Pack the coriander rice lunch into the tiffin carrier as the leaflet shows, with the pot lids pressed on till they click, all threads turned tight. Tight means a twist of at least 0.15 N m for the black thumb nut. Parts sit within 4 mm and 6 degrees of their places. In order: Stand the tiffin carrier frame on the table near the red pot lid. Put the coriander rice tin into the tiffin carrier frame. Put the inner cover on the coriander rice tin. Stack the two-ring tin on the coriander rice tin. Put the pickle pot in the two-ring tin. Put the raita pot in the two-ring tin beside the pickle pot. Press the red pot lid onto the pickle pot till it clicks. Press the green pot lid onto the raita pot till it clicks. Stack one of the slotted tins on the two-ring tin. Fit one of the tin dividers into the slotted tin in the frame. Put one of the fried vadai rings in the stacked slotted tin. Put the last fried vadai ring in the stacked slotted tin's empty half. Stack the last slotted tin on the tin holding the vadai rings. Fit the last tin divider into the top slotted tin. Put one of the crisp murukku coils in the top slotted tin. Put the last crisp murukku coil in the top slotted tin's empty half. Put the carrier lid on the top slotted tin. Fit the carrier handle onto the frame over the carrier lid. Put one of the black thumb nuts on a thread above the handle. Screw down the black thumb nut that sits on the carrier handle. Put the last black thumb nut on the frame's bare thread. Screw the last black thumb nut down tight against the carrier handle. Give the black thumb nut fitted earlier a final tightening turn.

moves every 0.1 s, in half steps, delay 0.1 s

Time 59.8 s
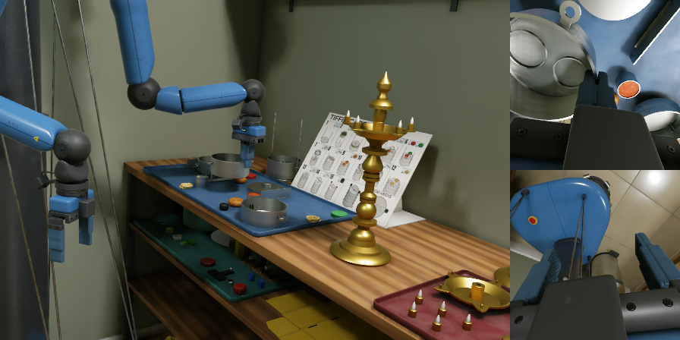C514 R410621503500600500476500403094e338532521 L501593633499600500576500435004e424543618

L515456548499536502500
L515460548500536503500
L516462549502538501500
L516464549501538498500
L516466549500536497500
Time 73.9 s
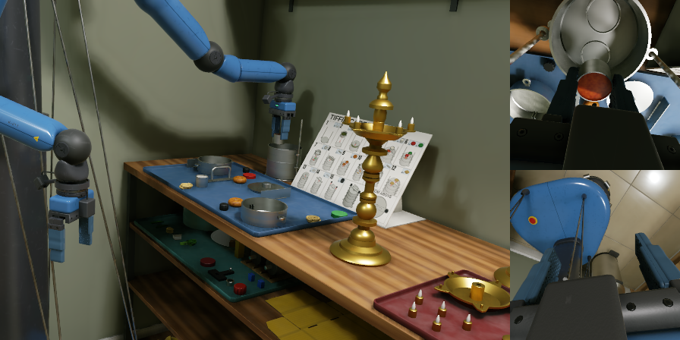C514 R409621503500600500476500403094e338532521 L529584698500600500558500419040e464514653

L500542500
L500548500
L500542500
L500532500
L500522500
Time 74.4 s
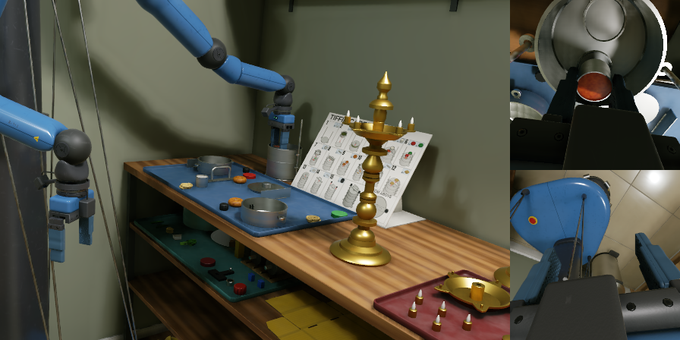C514 R410621503500600500476500403094e338532521 L529595698500600500559500419040e466511655

L500516500
hold
L500500500
hold
hold
L498500499500500500510
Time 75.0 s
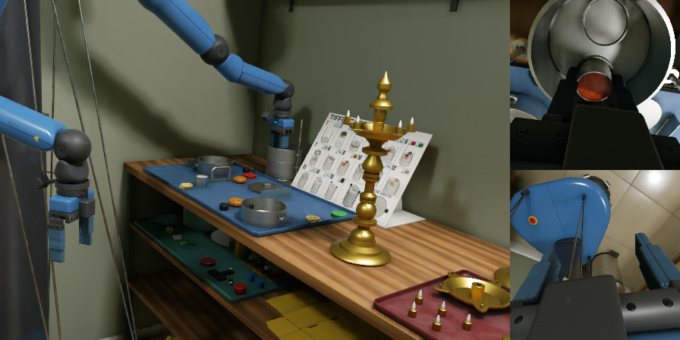C514 R410621503500600500476500403094e338532521 L529598698501600500559500419040e467509656

L500500500500500500508
hold
hold
hold
hold
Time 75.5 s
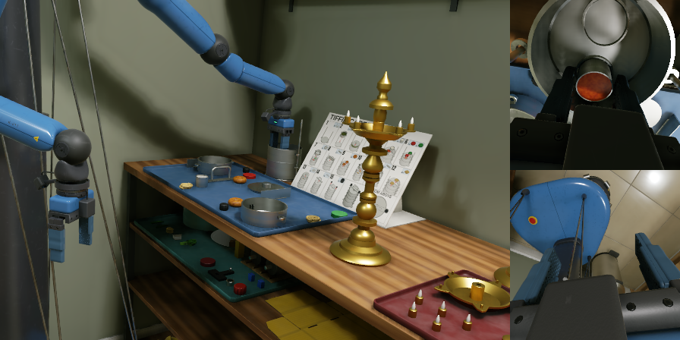C514 R410621503500600500476500403094e338532521 L529598698500600500559500419048e468509656

L498496499
L500482500
L500468500502500501509
L498454499
L492450494499496502500
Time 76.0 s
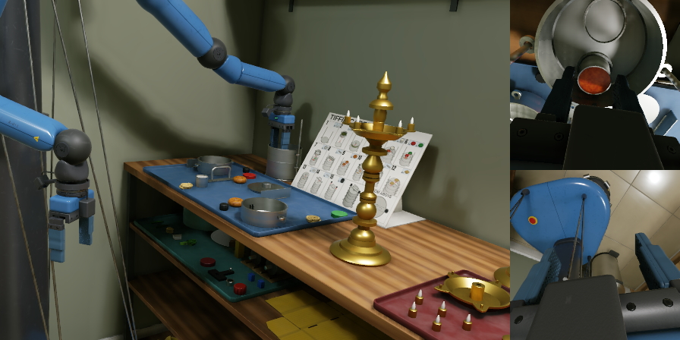C514 R410621503500600500476500403094e338532521 L529593698500600501559501419048e466512654

L487464488500488503500
L480482483502482504500
L472492474502476504500
L465494470503470502500
L460496466505466504500
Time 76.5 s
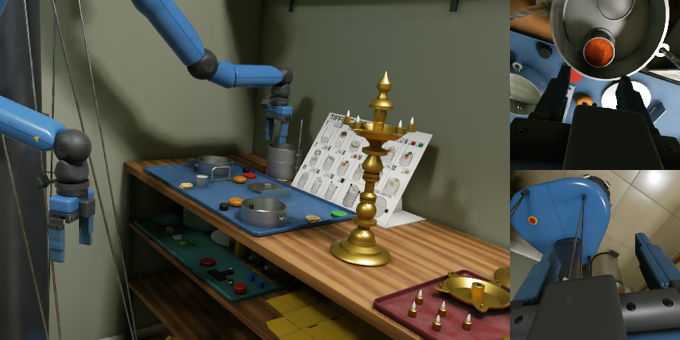C514 R410621503500600500476500403094e338532521 L522585693498600502573503432057e457523647

L460498463505466504500
L460502463505466504500
L459504465506464505500
L459506465506464505500
L462508464505466504500
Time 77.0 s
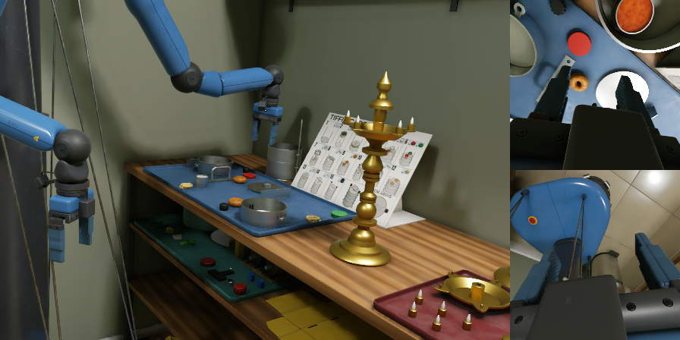C514 R410621503500600500476500403094e338532521 L511586683493600507591509461057e447532638

L462510464505466504500
L460510466508466503500
L459510465508464503500
L460510463506464502500
L462512464509466502500
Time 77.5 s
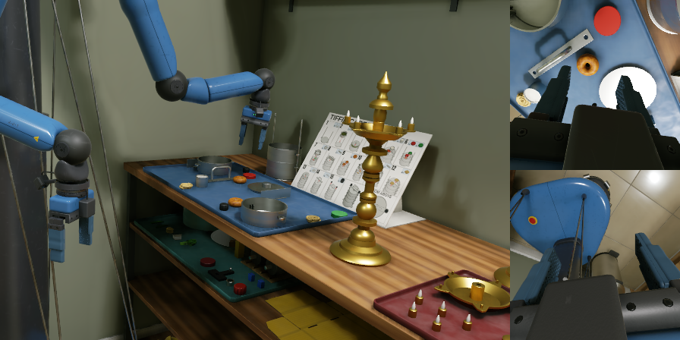C514 R410621503500600500476500403094e338532521 L500589673488599510599513494057e437538630

L460512466509466502500
L460512466509466502500
L459512465509466502500
L460512463507466500500
L460512463509466502500
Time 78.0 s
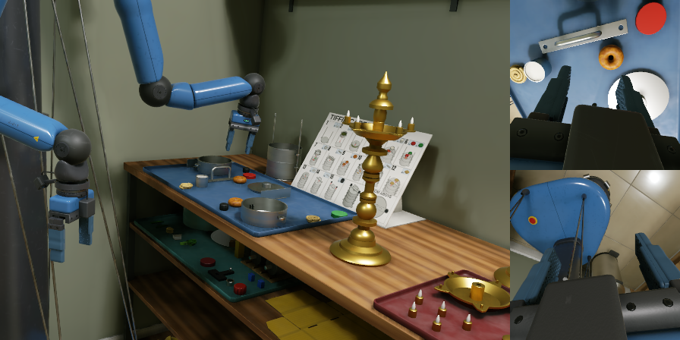C514 R410621503500600500476500403094e338532521 L489592663483598514595512527057e427542623

L460514466510466500500
L460514466510466500500
L462512464510466500500
L462512464511466498500
L460512466511468498500
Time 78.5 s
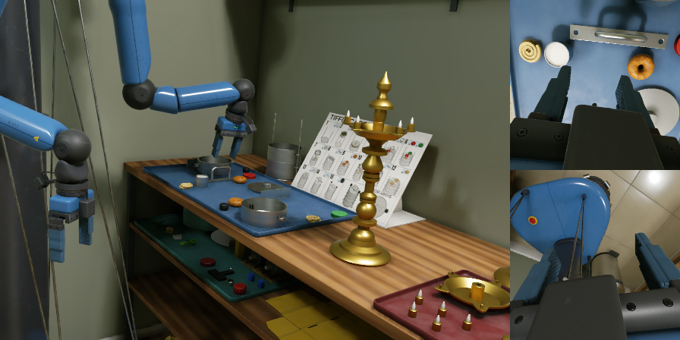C514 R410621503500600500476500403094e338532521 L479595654479596518581508558057e416544617

L462512467510468500500
L468510472508472499500
L475508477508478499500
L479506482507482500500
L482506484504486501500
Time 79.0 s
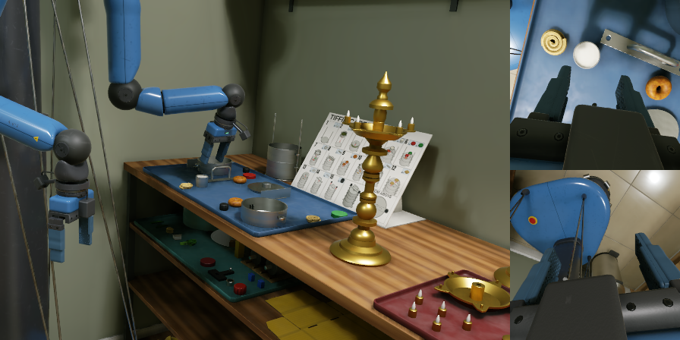C514 R409621503500600500476500403094e338532521 L470598646475595520565501576057e408544614

L490504490503492500500
hold
hold
hold
L492520507
L485540511498500499500
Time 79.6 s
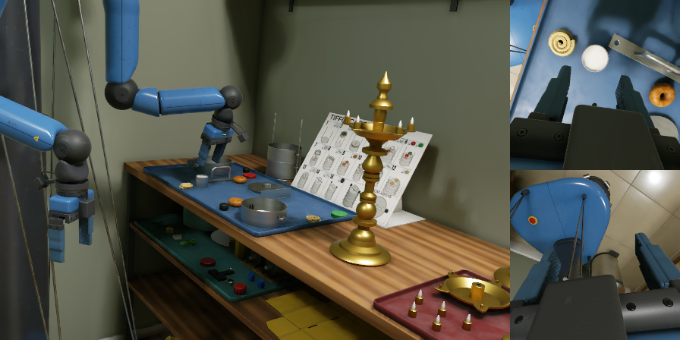C514 R410621503500600500476500403094e338532521 L469599645475594521562500578057e406544614

L481548513
L482548514
L486546512
L490536507
L495520504
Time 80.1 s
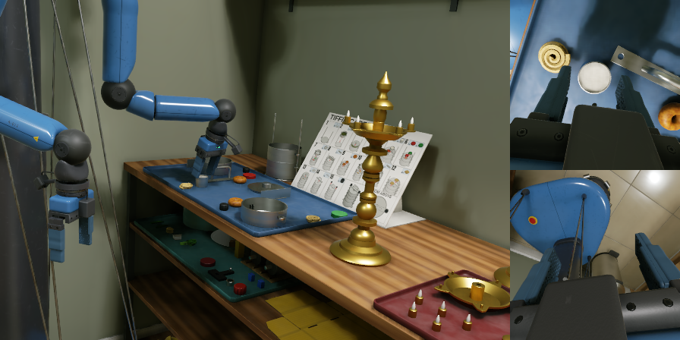C514 R409621503500600500476500403094e338532521 L465611649475595520562500578057e404544613

hold
hold
L500498500500500500477
hold
L500500500
hold
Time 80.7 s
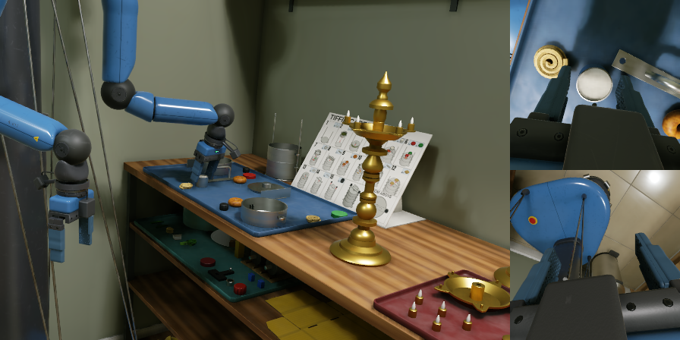C514 R409621503500600500476500403094e338532521 L464614649475595520562500578049e404544613

hold
hold
hold
L500500500500500500492
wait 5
L500478500
L500454500
L500446500
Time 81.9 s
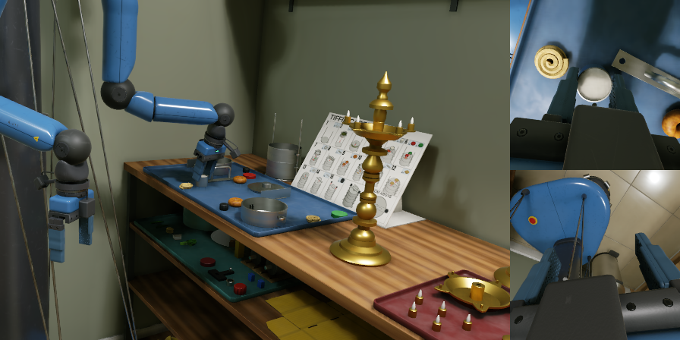C514 R410621503500600500476500403094e338532521 L464610649475595520562500578040e403544613

L502450501499502502500
L508456506497506500500
L517464515498510499500
L528462530497520498500
L535458543495528496500
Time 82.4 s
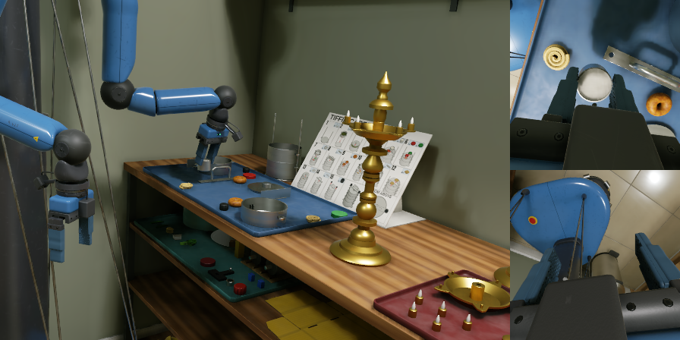C514 R409621503500600500476500403094e338532521 L467598651477595520567501574040e406544613

L539458556496532495500
L539462566496536495500
L539466568499536494500
L536470569499536494500
L538472567501536496500
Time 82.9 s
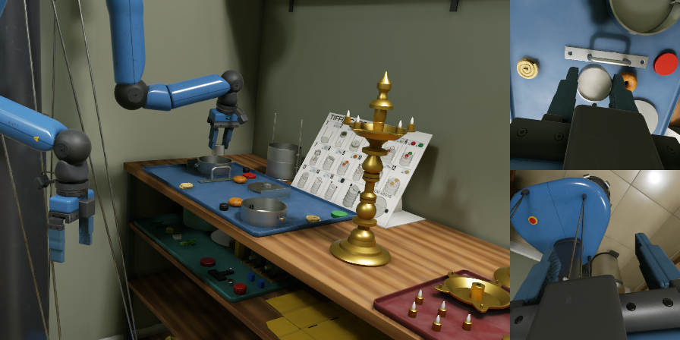C514 R410621503500600500476500403094e338532521 L477588668488597522587499549040e416544618

L537472564501536496500
L539472558501538496500
L540474554502538497500
L543474546502536497500
L546474541502536497500
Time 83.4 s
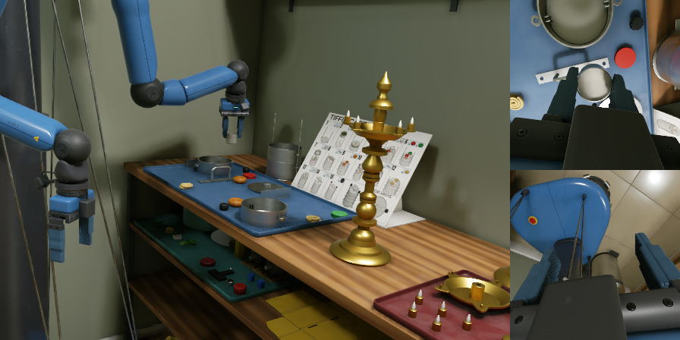C514 R410621503500600500476500403094e338532521 L488581685500597525599496515040e425542626

L552474538504538498500
L556472531504536498500
L560472527501536498500
L564472524500536500500
L565472523502536501500
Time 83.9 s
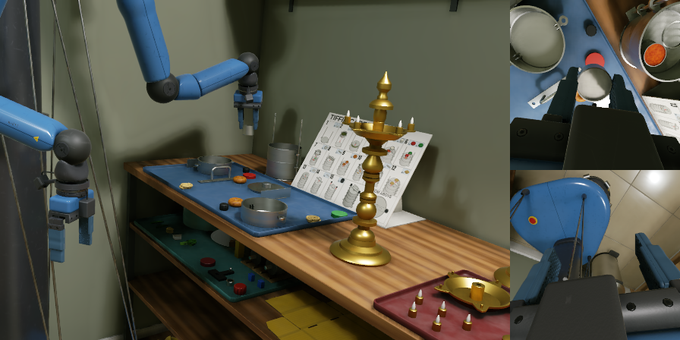C514 R409621503500600500476500403094e338532521 L502574693509596525598495484040e434539633

L566470521503538500500
L568470522503538500500
L568468522504536501500
L568468522504536501500
L565468523504536501500
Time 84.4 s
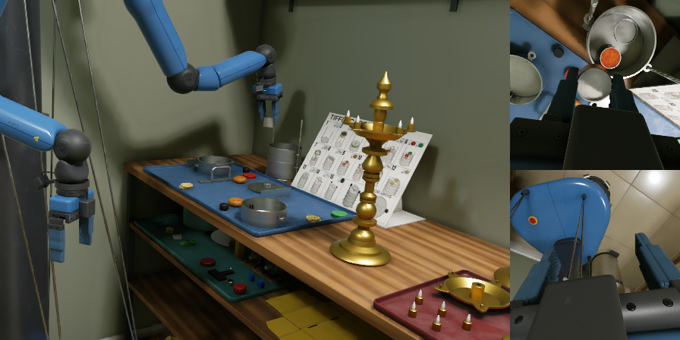C514 R410621503500600500476500403094e338532521 L522565700517596522585497447040e450529644

L562470523506536499500
L558472523504532498500
L547476520504526498500
L537480517504522498500
L531484512504518498500
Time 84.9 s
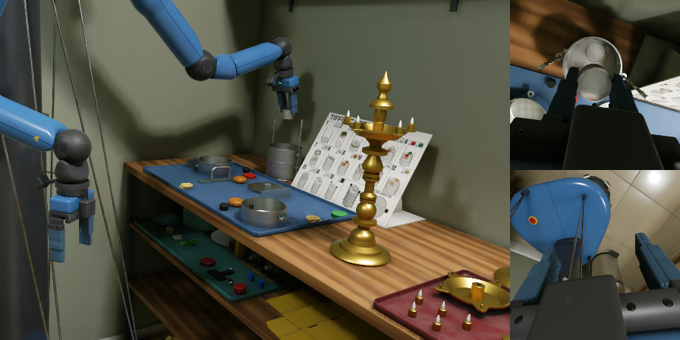C514 R410621503500600500476500403094e338532521 L537559706524595519565499424040e460519650

L525484511503514500500
L515490506503508500500
hold
hold
hold
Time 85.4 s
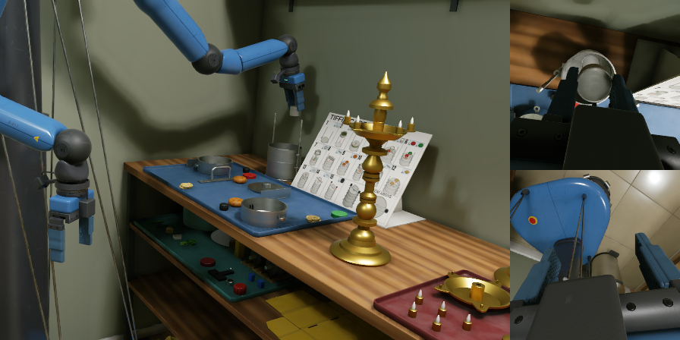C514 R410621503500600500476500403094e338532521 L542556708526595519559500419040e462517652

hold
hold
L497500500
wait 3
R500504500 L498502499
R500514500e500514500 L500514500e502514501
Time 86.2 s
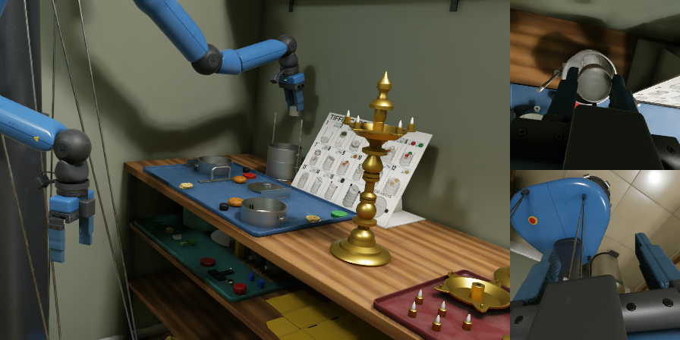C514 R410621503500600500476500403094e338532521 L542557708526595519559500419040e462517652

R500528500e499532502 L500530500e502530501
R500542500e500542500 L500542500e500542500
R500552500e503544500 L500550500e500542500
R500548500e503542500 L500546500e500540500
R500542500e500540500 L500540500e500540500
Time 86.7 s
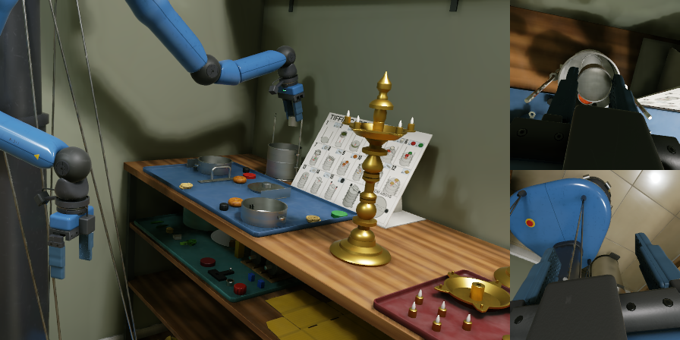C514 R410633503500600500476500403094e338542520 L542568708526595519559500419040e462527652

R498538499e499540502 L498536499e500540500
R498538499e499540502 L498538499e500540500
R500538500e500540500 L500538500e502538501
R500538500e498540499 L500538500e502538501
R500532500e497538500 L500532500e502538501
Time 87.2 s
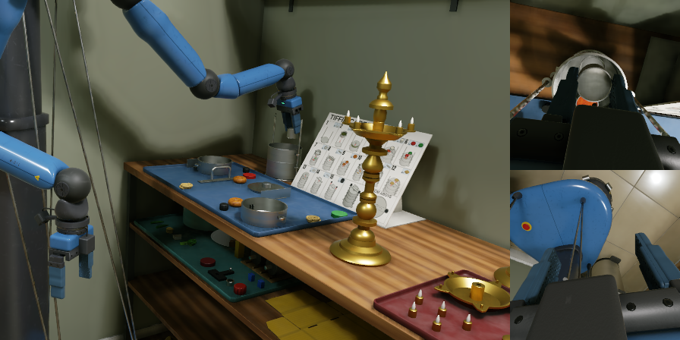C514 R410642503500600500476500403094e338551521 L542578708526595519559500419040e462536652

R500520500e494532501 L500520500e503532502
R500508500
hold
hold
hold
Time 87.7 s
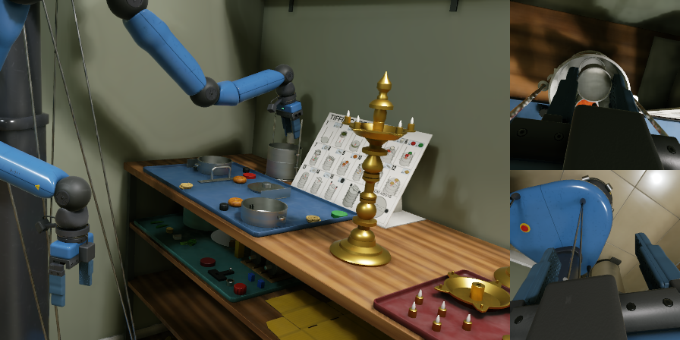C514 R410646503500600500476500403094e338557521 L542582708526595519559500419040e462542652

hold
L500516497
L500530497
L500542500
L500548500
L500546500
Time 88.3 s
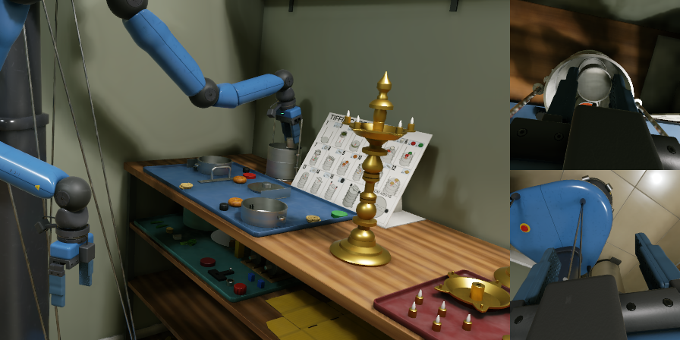C514 R410646503500600500476500403094e338557521 L542589708526595519559500419040e461543651

L500534500
L500524500
L498516499
L498508499
hold
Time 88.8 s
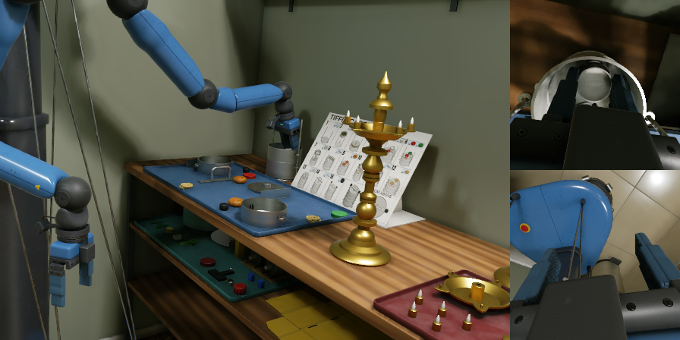C514 R410646503500600500476500403094e338557521 L542597708526595519559500419040e461544651

hold
hold
L500502500499500502510
L500502500499500502509
hold
hold
